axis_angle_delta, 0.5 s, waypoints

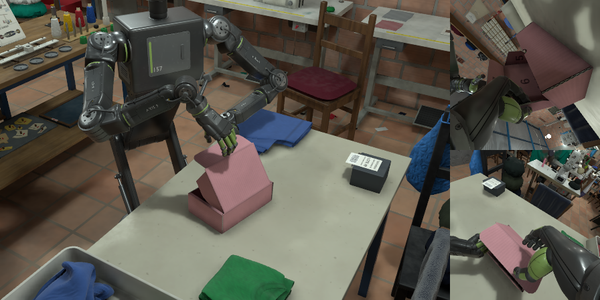R 478 -10 243, -25 13 -96, 81 57 -13, 55, tips 15 12 124, 21 81 126, 4 82 126, -12 82 121, -28 84 109. L 456 116 133, 95 30 -6, -30 95 -8, 0, tips 14 -36 124, 21 -48 123, 4 -49 123, -12 -51 121, -28 -60 109. Base. Camera 1605 -667 1059, -72 43 -54, 50 86 2

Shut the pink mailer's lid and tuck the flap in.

right position: 0.7 5.1 -1.5; rotation: -0.22 0.63 -0.75 13.2; gripper: 5.5; thumb: 0.0 0.0 0.0; index: 0.0 0.0 0.0; middle: 0.0 0.0 0.0; ring: 0.0 0.0 0.0; little: 0.0 0.0 0.0
left position: 0.0 0.1 -0.1; rotation: -0.86 0.46 -0.20 0.2; thumb: 0.1 -0.6 -0.2; index: 0.0 0.4 -0.2; middle: 0.0 0.1 -0.1; ring: 0.0 0.1 0.0; little: 0.0 0.0 0.0
base: 0.0 0.0 0.0
